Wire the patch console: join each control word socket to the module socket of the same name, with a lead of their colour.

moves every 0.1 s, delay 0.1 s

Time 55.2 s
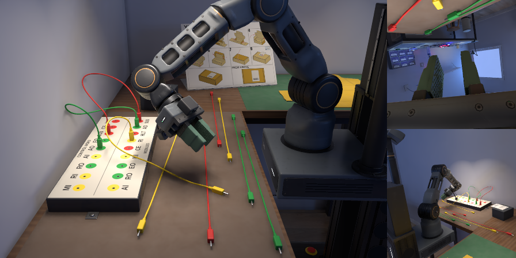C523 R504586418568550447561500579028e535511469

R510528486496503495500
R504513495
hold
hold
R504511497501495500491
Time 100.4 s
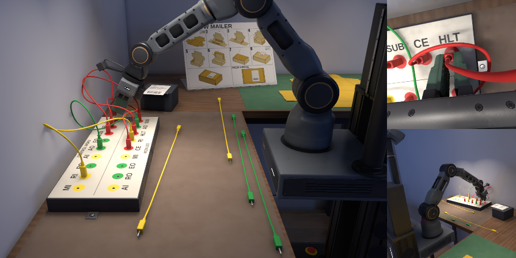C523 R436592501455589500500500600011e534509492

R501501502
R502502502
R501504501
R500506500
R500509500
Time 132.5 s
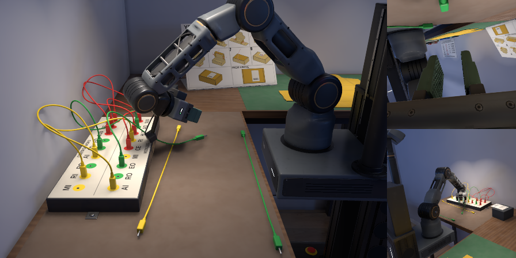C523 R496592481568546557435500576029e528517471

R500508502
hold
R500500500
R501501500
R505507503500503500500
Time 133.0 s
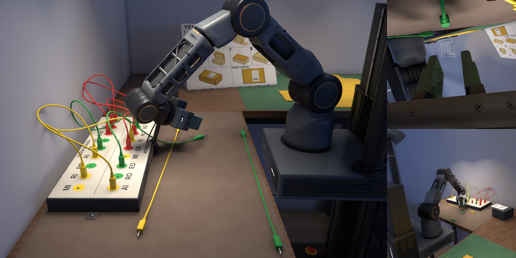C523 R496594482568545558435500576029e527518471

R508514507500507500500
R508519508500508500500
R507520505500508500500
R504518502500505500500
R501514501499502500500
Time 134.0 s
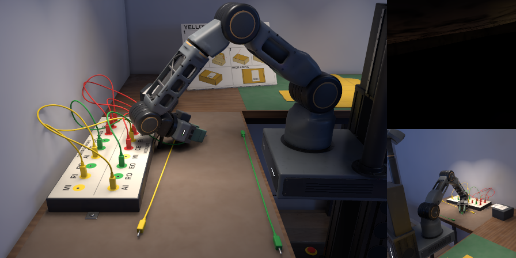C523 R500605485575545548446501584026e522523473

hold
hold
hold
hold
hold
R500485501
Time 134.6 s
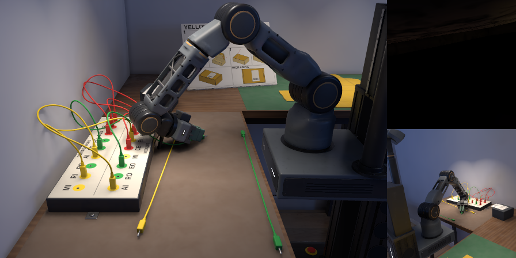C523 R500605485575545548446501584011e522523473

R499467501500500502500
R497453499496503508500
R493447496492506513500
R488446494489508519500
R481447492487510525500
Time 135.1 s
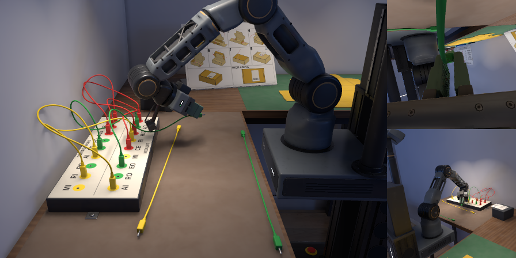C523 R497581483567564536453500588011e537508478

R470453489487511527500
R459461485488511528500
R448471482489511529500
R442481481490511529500
R439491479491510529500
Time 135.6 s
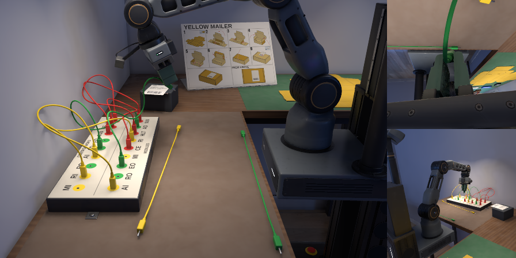C523 R473561475527596508473499596011e543503482

R437497478492510530500
R437505478494511531500
R439515479495511531500
R449530483497510530500
R462544488498509527500
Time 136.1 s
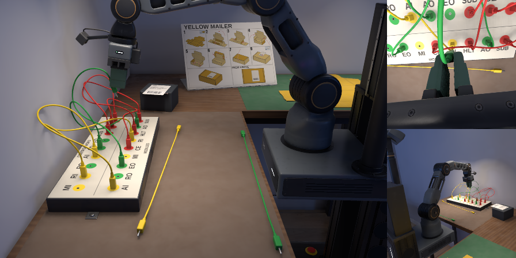C523 R442564465477597498491500600011e538507480

R479554493499506519500
R493557498500502509500
R501547503500500504500
R504534506500500501500
R504518505
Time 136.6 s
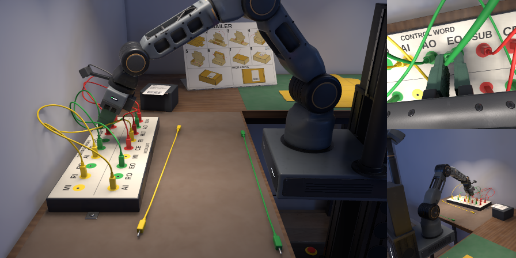C523 R435591464454589500499500600011e534510478

hold
hold
hold
R500501501
R501502501
R501504501
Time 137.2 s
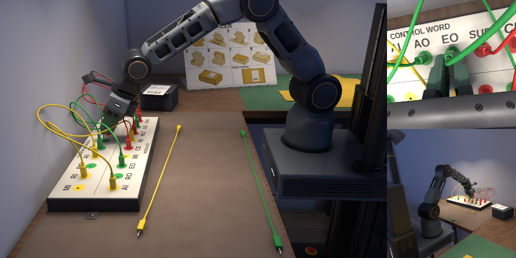C523 R436593465455589500499500600011e534510478

R501506501
R500509500
R500512500
R500514500
R500517500
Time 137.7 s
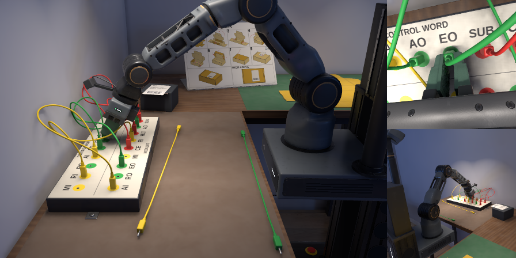C523 R436597465454589500499500600011e532511478

R500515500
hold
R500505500
R500499500
R500498500
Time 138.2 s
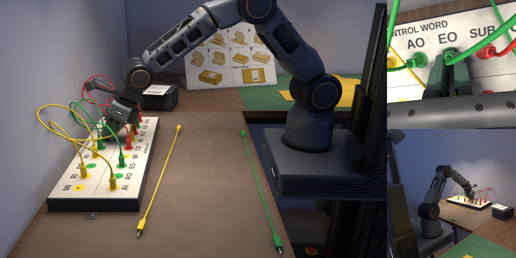C523 R436598465454589500499500600011e532511478

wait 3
R500497500
hold
hold
R500500500
R500503500500500501510
hold
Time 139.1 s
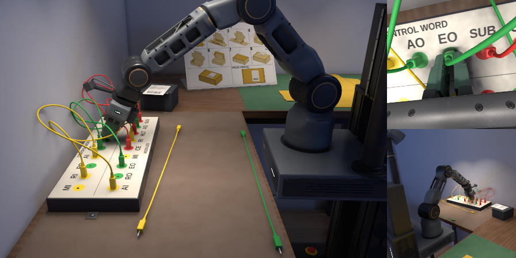C523 R436598465455589500499500600011e532512478

hold
hold
hold
hold
R502498500500500500507
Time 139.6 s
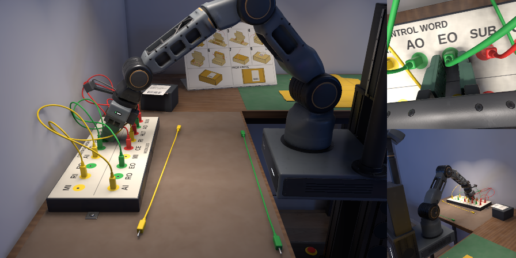C523 R436598465455589500499500600021e532512478

R508482500
R514463501
R518450501500501499500
R519447499500503497500
R525451489499508492500
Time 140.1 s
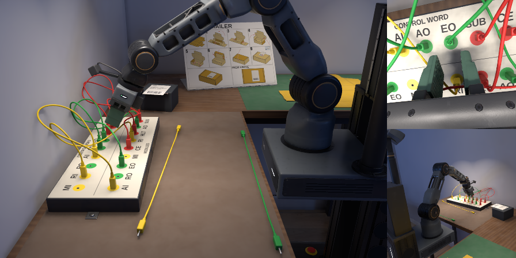C523 R442581465455590500500500600028e544503479

R533461478499514486500
R540478468497519481500
R546491461495522478500
R548499457493524477500
R548503455491524477500
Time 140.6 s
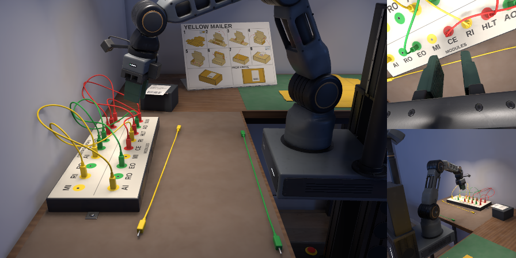C523 R463567450485599504532501595028e549501475

R548506455489524477500
R547507455487523478500
R546508454485524480500
R545510454484524482500
R544511453482523483500
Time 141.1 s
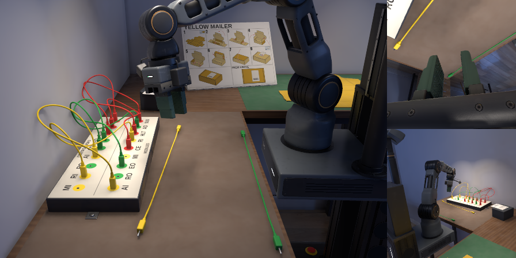C523 R488570425521595479570501571028e553500472

R543512453480524485500
R543514453478524487500
R541514455478523488500
R537515457478522490500
R533514461479521493500
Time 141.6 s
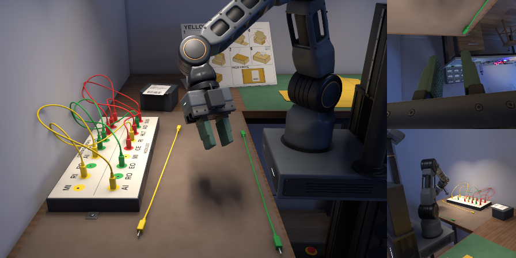C523 R509576401525575439592500538028e560497472

R529514467482519495500
R525514472485516497500
R526517472488513498500
R527521471490510499500
R523526476494506500500
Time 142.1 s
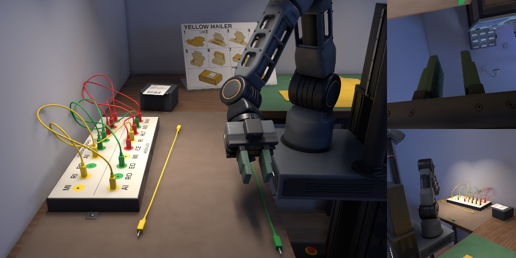C523 R527585381504549413600500505028e564498465

R518526482498503500500
R510517490
hold
hold
hold
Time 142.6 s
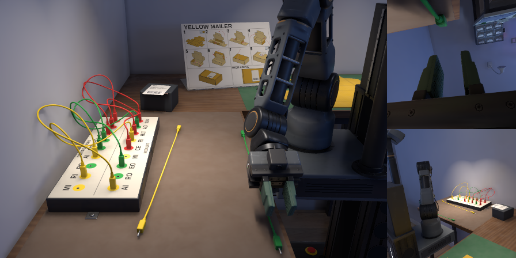C523 R533594375500546411600500500028e562501458

R499508495
R497516490500499500500
R497520489500498500500
R498520492
R499517496500499500500
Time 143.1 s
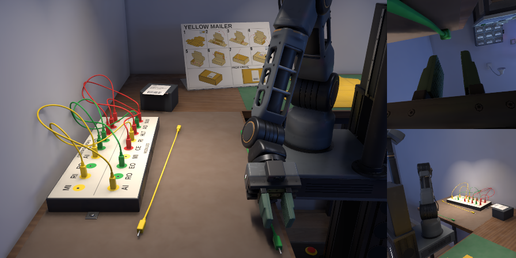C523 R532599371502546411600500502028e558505453

R500514498
R500508500
hold
hold
R500501500500500500472
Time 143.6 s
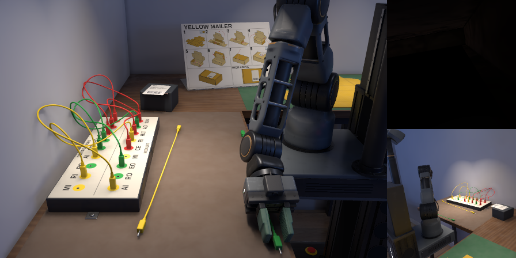C523 R532605370502545411600500503028e555508448

hold
hold
hold
hold
hold
hold
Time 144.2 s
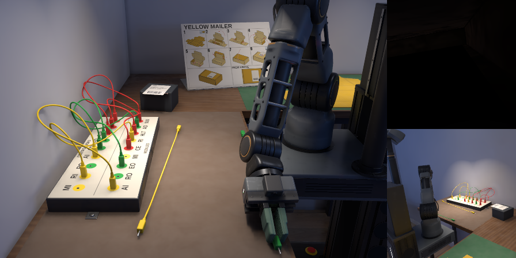C523 R532605370502545411600501503011e555508448

hold
R496483506
R491466513502498499500
R486461519506494500500
R481466521509491501500
R479474521512488502500
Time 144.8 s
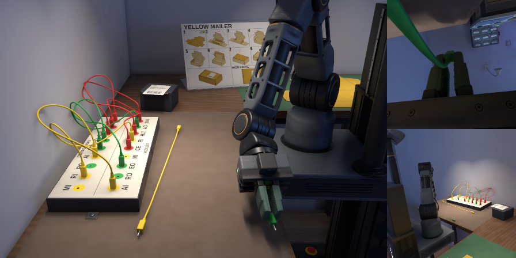C523 R528594375506549413600500507011e559502458

R477480523515486503500
R473485526517483505500
R468487531519480507500
R461489536522478509500
R456489538523476511500
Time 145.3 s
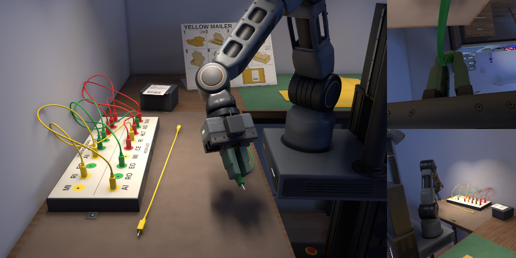C523 R514582389524572435593501536011e557499466

R453487538523475514500
R452482536521475516500
R453475531519475518500
R454470525517475519500
R455463518516474521500
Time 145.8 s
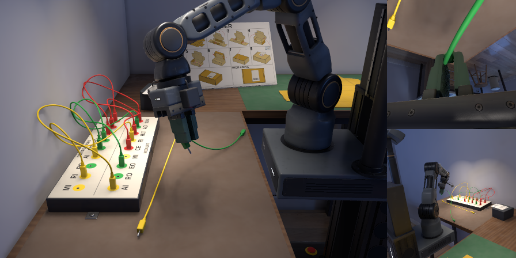C523 R486571411517597485564501577011e547505464

R457462511514474523500
R458478507511474524500
R460503505508474524500
R471531503506475524500
R486552501504477522500
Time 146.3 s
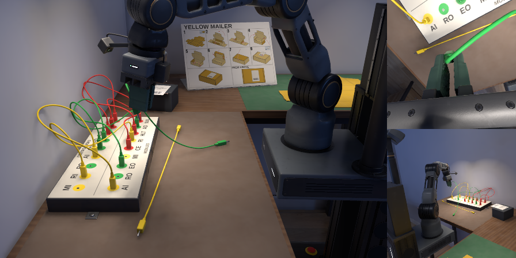C523 R464560417479598505525500597011e546506462

R494562499502483516500
R494562498500490509500
R489550498
R486531499
R491515500
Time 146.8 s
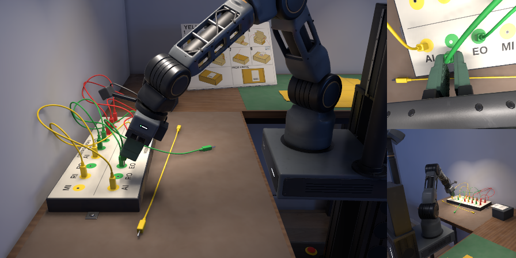C523 R457591417455589500500500600011e542509459

R498505501
hold
hold
R499501499
R498502499
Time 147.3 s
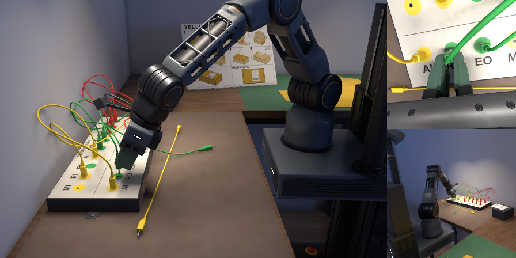C523 R455593417455589500500500600011e541510459

R498504499
R499506500
R500509500
R500511500
R500514500
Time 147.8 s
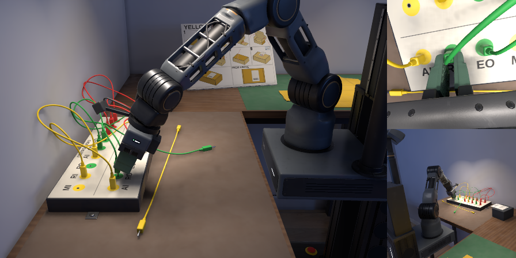C523 R455596417455589500500500600011e540512458

R500516500
R500514500
R500511500
R500506500
R500500500
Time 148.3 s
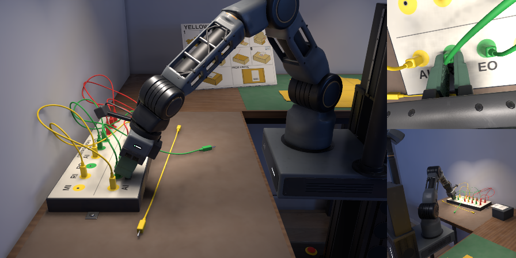C523 R455598417453588500500500600011e540512458

R500499500
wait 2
R500498500
hold
R500497500
hold
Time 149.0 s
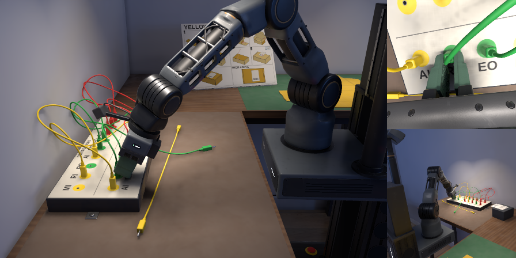C523 R454598417455589500500500600011e539512458

hold
R500500500
R500503500500500501510
hold
hold
hold
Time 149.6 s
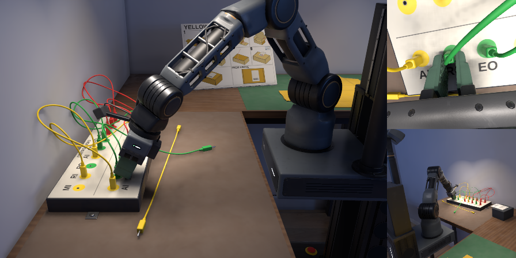C523 R454599417454589500500500600020e539512458

R502498500500500500507
R508483500
R514465501500499499500
R518452501500498492500
R520449502501497484500
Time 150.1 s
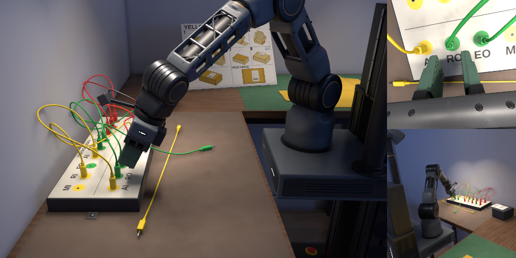C523 R460585417459591499498500600028e545507461

R523453508502495477500
R529461516502493471500
R536477526503492468500
R542493534504492468500
R545503538505492468500
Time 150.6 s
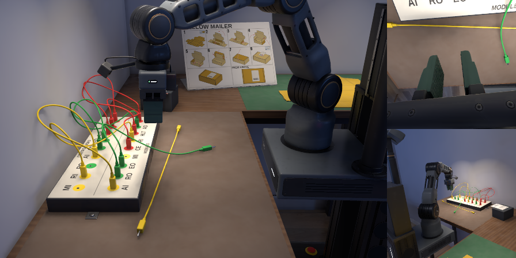C523 R477568428509600501486500599028e547504467

R544507540506492468500
R540510542508492468500
R537512545509492468500
R528515547510492468500
R518519547510493469500
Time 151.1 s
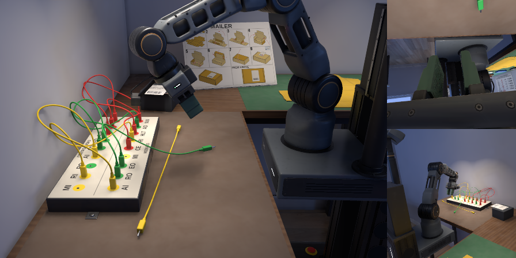C523 R497573448557581517472500596028e544504470

R509530540510493471500
R503539529510493475500
R500540516507495483500
R500533507503498492500
R501519503
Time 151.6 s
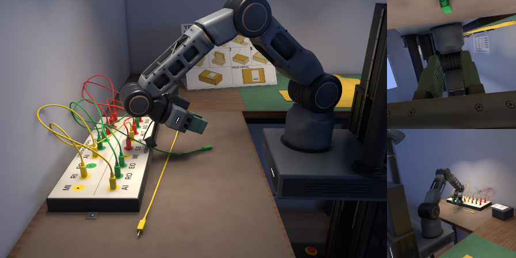C523 R501592464582546534462501592028e526520468

R500507501501500500500
hold
hold
R505507503500499500500
R509515505500497500500
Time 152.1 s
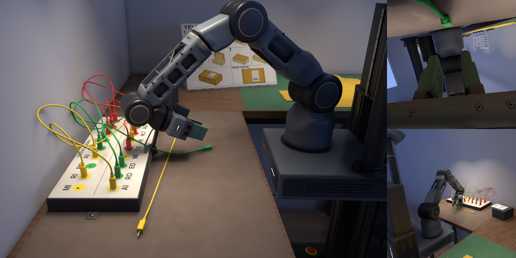C523 R501595465582545535461500592028e525521468

R509519505500497500500
R507520503500498500500
R504518502
R502514501500499500500
hold
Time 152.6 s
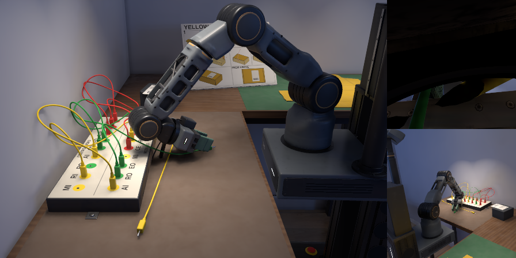C523 R505605467581545538458500591028e523524467

R500502500
R500501500499500501472
hold
hold
hold
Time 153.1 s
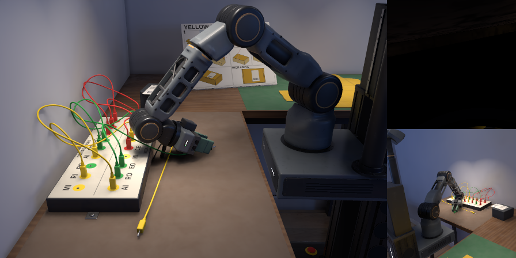C523 R505605466581545537458501591019e523524467

hold
hold
hold
hold
R499483500
R498464500500500502500
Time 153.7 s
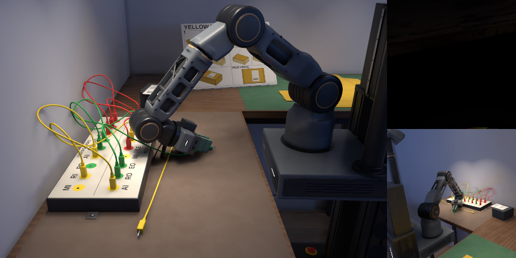C523 R505602466581545538458500591011e524522467

R496450497497502508500
R492445493494505515500
R484446486491507521500
R475452479490508525500
R462463472490508527500
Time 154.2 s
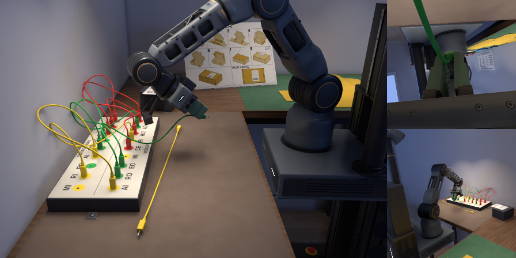C523 R497574460564573523467499594011e540506473

R452473468490508528500
R445479466491508529500
R443483468493508530500
R441486469493508530500
R438488469494508530500
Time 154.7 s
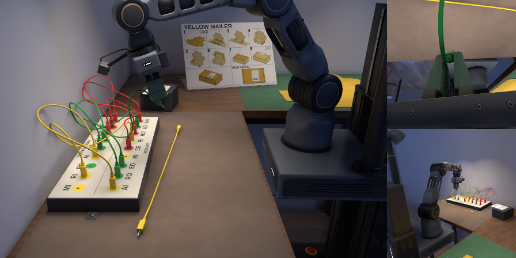C523 R471563445523597505480499598011e540507471

R438495470495508530500
R439504471496508531500
R448524476497508530500
R461543482498507528500
R479555491499504519500
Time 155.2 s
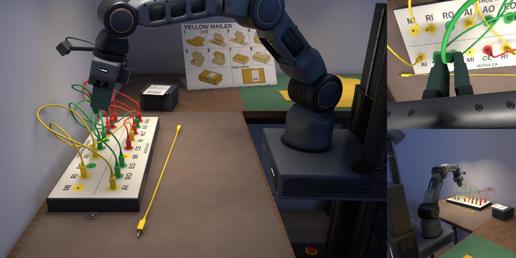C523 R440567430468595499496500600011e534513465

R492560497500502510500
R496553500500501505500
R497539500
R499521501
hold
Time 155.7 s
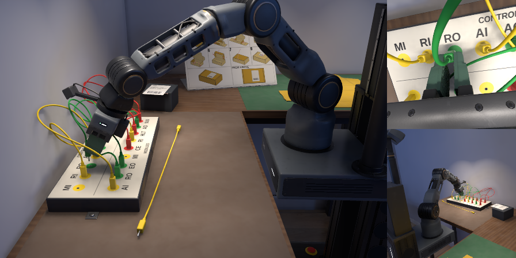C523 R435592429454589500499500600011e531518462

hold
hold
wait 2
R501502501
R501503501
R501504501
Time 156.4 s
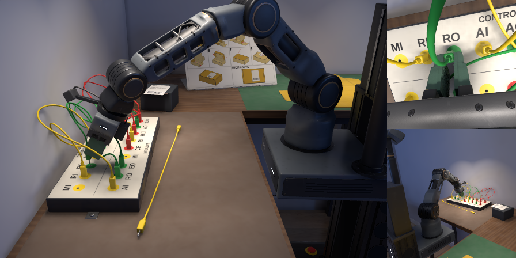C523 R436593429454589500499500600011e531518462

R500506501
R500509501
R500511500
R501515500
R500518500
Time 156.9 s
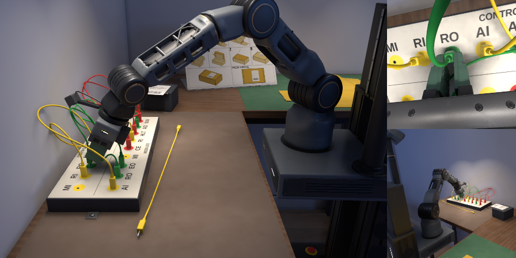C523 R436596429453589500499500600011e530518462

R500516500
R500514500
R500506500
R500500500
R501499500
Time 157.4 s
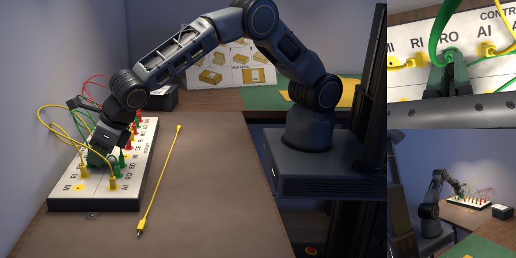C523 R436598429454589500499500600011e530519462

R501498500
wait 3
R501497500
hold
hold
R501500500
R501503500500500500510
hold
hold
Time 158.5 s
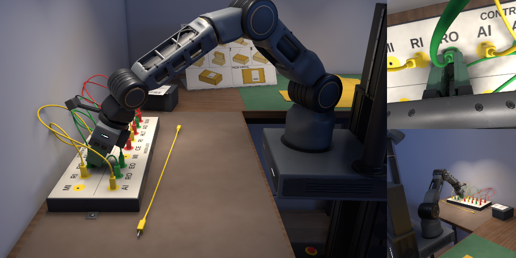C523 R436598429454589500499500600011e529519462

hold
hold
hold
R501498501500500500507
R508482501
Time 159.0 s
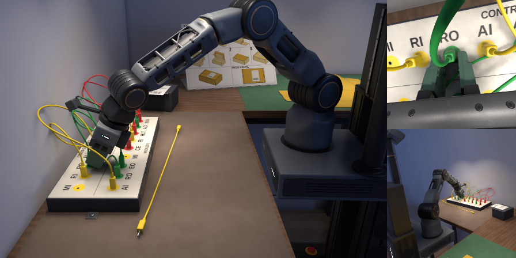C523 R436598429454589500499500600021e529519462

R515461501500501500500
R518446500500504498500
R517444500500508494509
R517450496498516488500
R517461492497524482500
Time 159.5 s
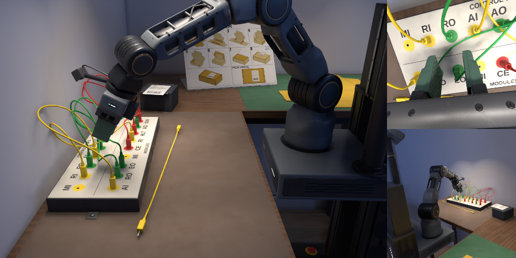C523 R444575429460592503509500600037e538510464

R518474484495528480500
R520483477493529481500
R523489473491529481500
R523493470489529482500
R522495469487528484500
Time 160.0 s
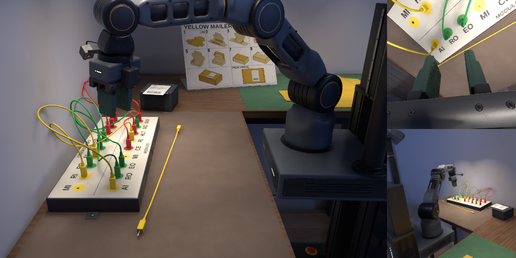C523 R455563418498600501559500581037e530520457

R521495469485528486500
R521495468483528487500
R520495468482528489500
R519495467481529491500
R518497467480529493500
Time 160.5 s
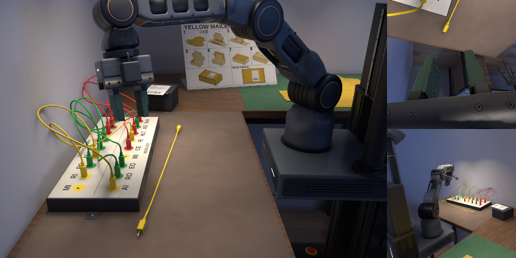C523 R466560400513594468592501540037e535515459

R515507471479528495500
R511517476479528497500
R507525481479529500500
R503528487479528502500
R500527493482525503500
